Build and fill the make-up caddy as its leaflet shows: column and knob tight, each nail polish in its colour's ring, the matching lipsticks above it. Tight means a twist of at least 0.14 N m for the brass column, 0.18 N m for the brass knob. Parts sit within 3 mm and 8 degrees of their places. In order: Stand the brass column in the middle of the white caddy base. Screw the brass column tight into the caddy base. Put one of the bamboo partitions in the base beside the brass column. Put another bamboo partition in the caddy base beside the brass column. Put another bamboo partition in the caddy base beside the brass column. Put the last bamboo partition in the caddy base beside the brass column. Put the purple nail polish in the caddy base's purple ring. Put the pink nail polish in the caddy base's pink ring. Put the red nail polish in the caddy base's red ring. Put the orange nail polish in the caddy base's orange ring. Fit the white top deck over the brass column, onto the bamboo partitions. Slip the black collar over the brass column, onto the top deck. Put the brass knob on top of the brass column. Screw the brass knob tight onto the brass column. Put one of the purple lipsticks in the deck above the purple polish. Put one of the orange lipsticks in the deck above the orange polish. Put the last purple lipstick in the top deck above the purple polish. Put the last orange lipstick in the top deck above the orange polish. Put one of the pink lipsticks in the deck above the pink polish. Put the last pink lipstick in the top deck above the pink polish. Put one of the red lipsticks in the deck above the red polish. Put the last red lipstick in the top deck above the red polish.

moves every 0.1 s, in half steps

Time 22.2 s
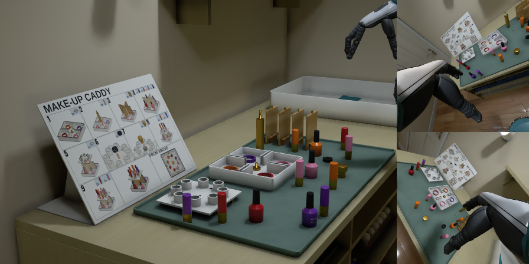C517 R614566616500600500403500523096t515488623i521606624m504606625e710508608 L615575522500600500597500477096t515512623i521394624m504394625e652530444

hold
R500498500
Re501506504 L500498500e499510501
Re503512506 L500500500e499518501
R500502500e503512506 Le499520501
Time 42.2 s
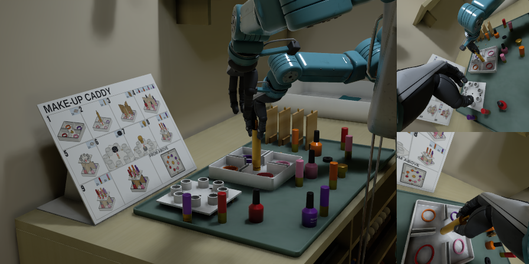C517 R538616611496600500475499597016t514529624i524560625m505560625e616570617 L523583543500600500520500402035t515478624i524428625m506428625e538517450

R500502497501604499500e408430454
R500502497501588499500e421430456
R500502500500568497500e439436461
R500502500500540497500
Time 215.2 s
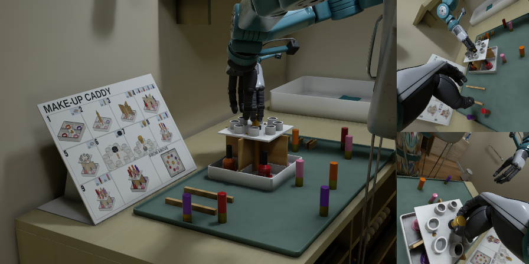C517 R537603611500600501495501400022t515527624i524564626m506564625e603534647 L522583543500600500520500402042t515482624i523425626m506425625e536510452

R500500500500590503500t502515496i498491497m500493497e553468568
R500500500497572503500
R500500500497558500500m500494498e512456525
R499500501499554501500
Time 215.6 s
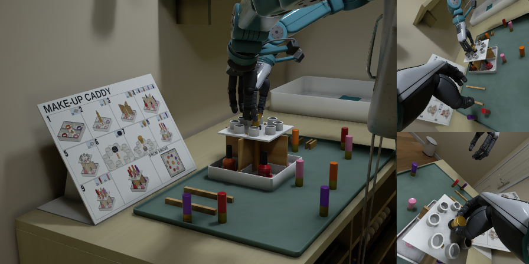C517 R537604611500600501436501423022t514527624i524564625m506564625e610526657 L522583543500600500520500402042t515482624i523425626m506425625e536510452

R500500500500552500500
R501500499499548499500e497468503
R501500499499546499500e510508507
R501500499499546501500e525544512
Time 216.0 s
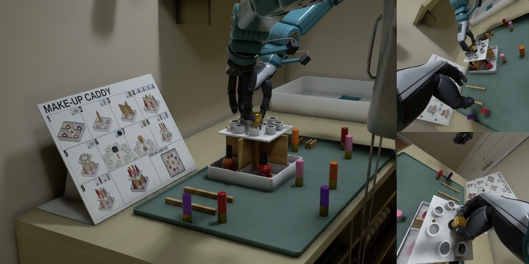C517 R537604611500600501413501451022t513527624i524564625m506564625e610520658 L522583543500600500520500402042t515482624i523425626m506425625e536510452

R501500499499546501500e531564510
R501502499500562500500e527578497
R500502500501588499500
R500500500500606500500
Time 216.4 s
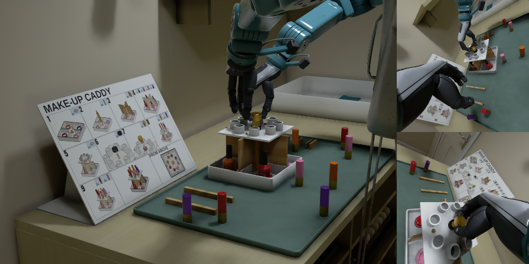C517 R537604610500600500400500496022t513527624i524564625m506565625e614534658 L522582543500600500520500402042t515482624i523425626m506425625e536510452

R500500500500612500500e469554446
R500500500500612500500
R500500500501610501500t505515497e449536422
R500500500501610499500e445522414
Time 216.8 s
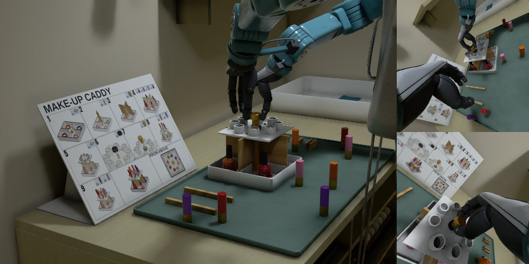C517 R537604611499600500429500570022t513527624i524564625m506564625e607544645 L522582543500600500520500402042t515482624i523425626m506425625e536510452

R500500500501610499500
R500500497501610499500e448504406
R500502497501610499500e444478410
R500500497501598499500e453470420
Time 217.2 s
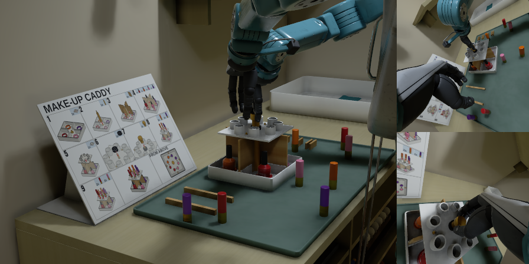C517 R537604611499600500502500600022t513527624i524564625m506564625e596544626 L523582543500600500520500402042t515482624i523425626m506425625e536510452

R501500499499578499500e466474434
R501500499499550499500
hold
R500500497500506497500
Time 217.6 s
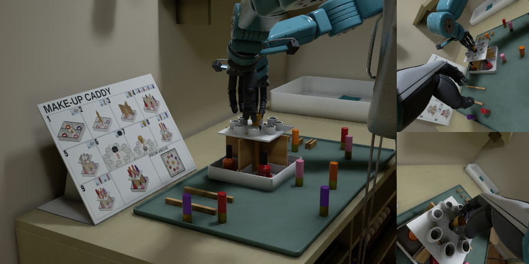C517 R537604611499600500539500592022t514527624i524564625m506565625e592541617 L522582543500600500520500402042t515482624i523425626m506425625e536510452

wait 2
Rt505514496
Rt502507499i499496499m500497499
Rt500499500i500501500m500501500
R501500499499498499500
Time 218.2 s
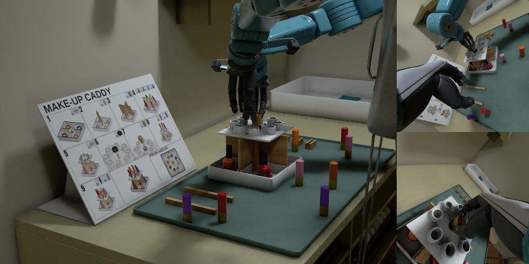C517 R537603611500600501540499592023t513527624i524565626m506566625e592541616 L522582543500600500520500402042t515482624i523425626m506425625e536510452

R501500499499494499500t500498500i500501500m500501500
R501502499499470499500t500498500i500502500m500502500e506498533
R501502499499442499500t500497500i500503500m500503500
R501500499499416499500t501495500i500506500m500506500
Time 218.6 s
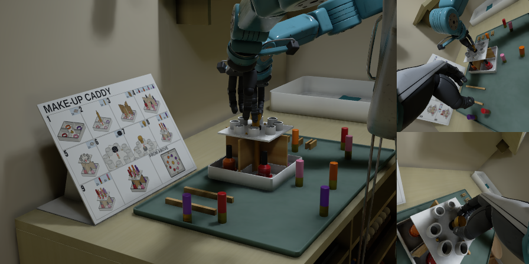C517 R537604611499600501525500597027t513525624i524567626m506568625e593541623 L522583543500600500520500402042t515482624i523425626m506425625e536510452

R500500500500400500500t501496500
R501502501500394500500t501498500m500503500
R503500500499392499500t501500500
R501500499499392499500
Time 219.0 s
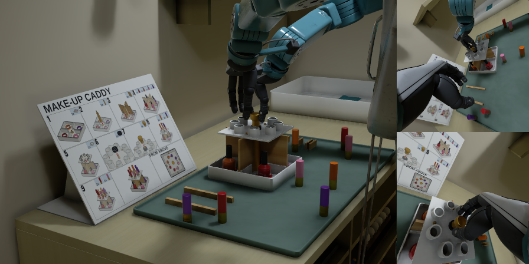C517 R537604611500600500444499583037t514521624i524572626m506573626e600538641 L522582543500600500520500402042t515482624i523425626m506425625e536510452

R500500500500392500500
R500500500500392500500
R500500500499392499500e538454555
R500500500499392499500
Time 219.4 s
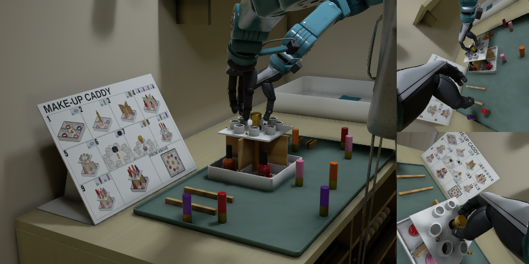C517 R538604610500600501401500516036t515521624i524573626m506573626e610530656 L522582543500600500520500402042t515482624i523425626m506425625e536510452

R499498501499396499500
R497498503497420500500e487436504
R494496503496448501500
R496498501497460500500e479462486
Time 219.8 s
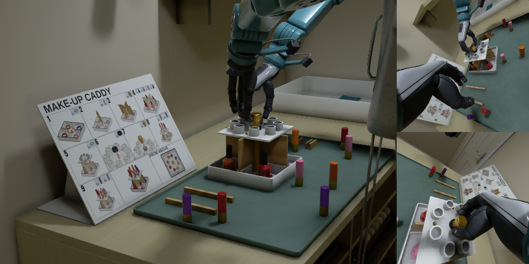C517 R538604610500600500410500456036t515521624i524573626m506573626e609517658 L522583543500600500520500402042t515482624i523425626m506425625e536510452

R496498501500462500500e490490493
R496498501500460500500
R500500500500454500500e521562508
R500500500500444500500e520584498
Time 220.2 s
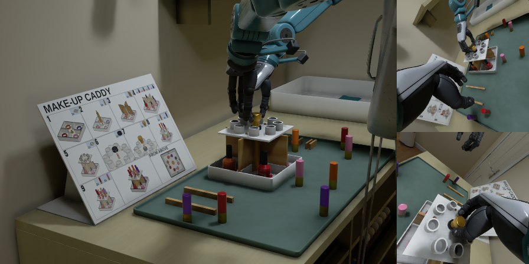C517 R537603610500600500427500431036t515521624i524573626m506573626e609522658 L522582543500600500520500402042t515482624i523425626m506425625e536510452

R501502501500436500500e508582482
R500502500500430500500e486564464
R500502500501414499500
R500500500501404499500
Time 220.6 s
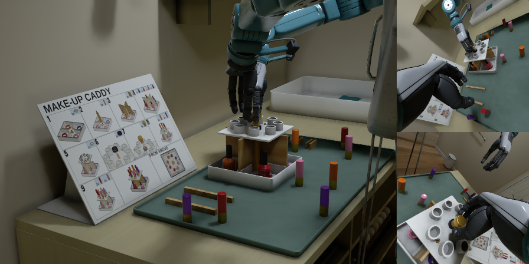C517 R537604611500600500473500404036t515521624i524573626m506573626e606535650 L522583543500600500520500402042t515482624i523425626m506425625e536510452

R500498497500414500500
R500500497501438501500
R500500500501468501500
hold
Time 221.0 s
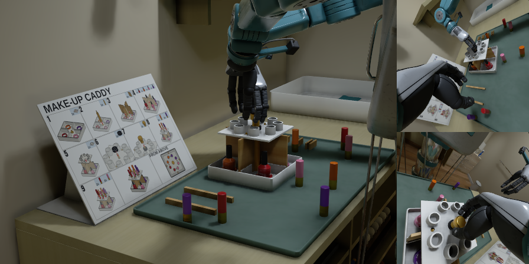C517 R537604610500600499518499402036t515521624i524573626m506573626e596536636 L522583543500600500520500402042t515482624i523425626m506425625e536510452

hold
hold
Rt500504500i500495500m500496500
Rt500505500i500494500m500495500
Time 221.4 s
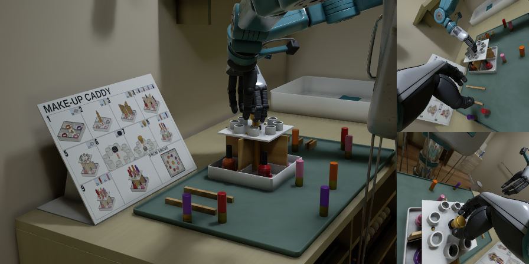C517 R537604610500600500519500402035t515522624i524572626m506572626e596535635 L522583543500600500520500402042t515482624i523425626m506425625e536510452

R500500500501502499500t500505500i500494500m500495500
Rt500504500i500494500m500494500
Rt500499500i500494500m500495500
Ri500498500m500494500
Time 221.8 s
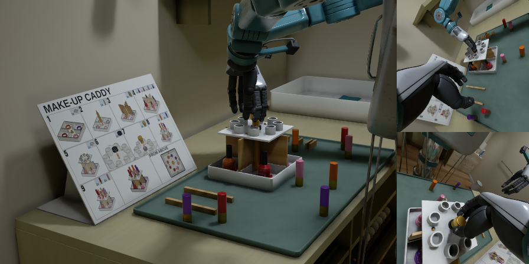C517 R537604610500600500519500402025t515525625i524565626m506565626e596535635 L522583543500600500520500402042t515482624i523425626m506425625e536510452

Rt501504499i499497499m500499499
R499500501500506500500t501511497i499495498m500498498
R500500503501530501500t501517496i499492497m500495497
R500500503501558501500t501513497i499493498m500495498e551500576
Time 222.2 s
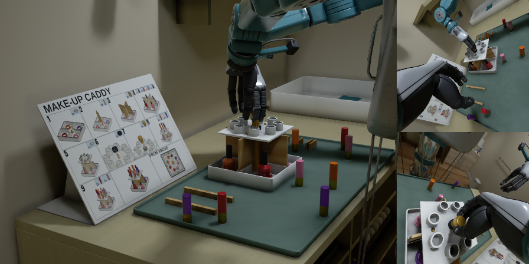C517 R537604610500600501509501400023t515527624i524564626m506564625e598536639 L522583543500600500520500402042t515482624i523425626m506425625e536510452

R501500501499582501500
R500500500499596501500t503514497i498491498m500494498
R500500500499588501500t503516496e547472563
R500500500499570501500
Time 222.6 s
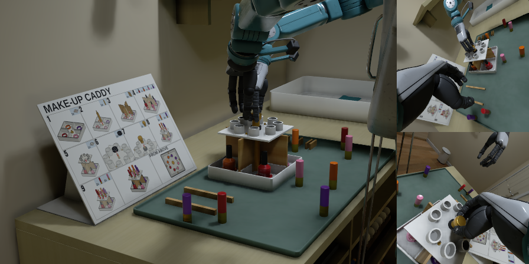C517 R537604611500600501449501414022t514527624i524564626m506564625e610533655 L522583543500600500520500402042t515482624i523425626m506425625e536510452

R500500500499560501500
R500500500499558501500e501452516
R500500500497556500500
R501500499499552499500
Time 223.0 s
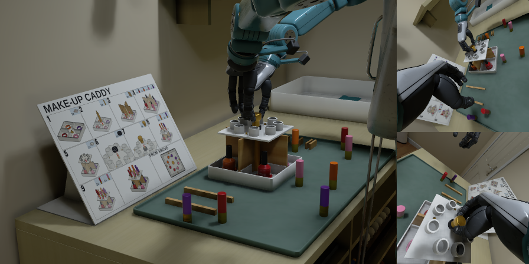C517 R537604611500600501417500444022t514527624i524564626m507564625e611524659 L522582543500600500520500402042t515482624i523425626m506425625e536510452

R501500499499552499500
R501500499500556500500
R501502499500576500500
R499502499500598500500e495558474
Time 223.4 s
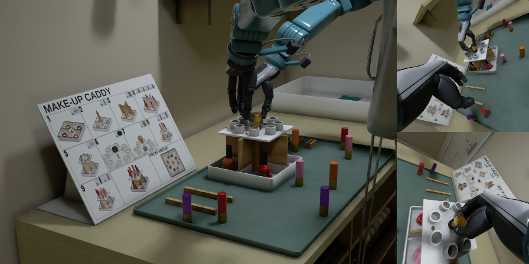C517 R538604611500600500401501485022t513528624i524564626m506565625e614530659 L522582543500600500520500402042t515482624i523425626m506425625e536510452

R499500499501610501500
R499500499501612501500t505515496m499493498e463548442
R499500499500612500500
R499500499500610500500
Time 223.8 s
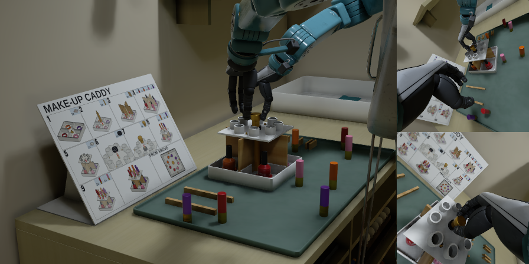C517 R537604611500600500421500561022t514527624i524564626m506564625e607541648 L522583543500600500520500402042t515482624i523425626m506425625e536510452

R499500499500610500500e452532410
R500500497501610499500
R500500497501610499500e450502405
R500500497500606497500e450478410
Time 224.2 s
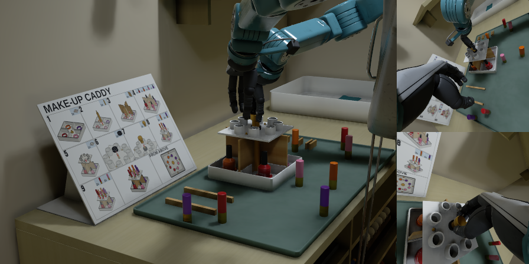C517 R537604611499600500490500599022t514527624i524564626m505564625e598545629 L522582543500600500520500402042t515482624i523425626m506425625e536510452

R500500497500590497500e459474423
R500500497500568500500e470476441
R500500497500538500500
R500500497499514499500
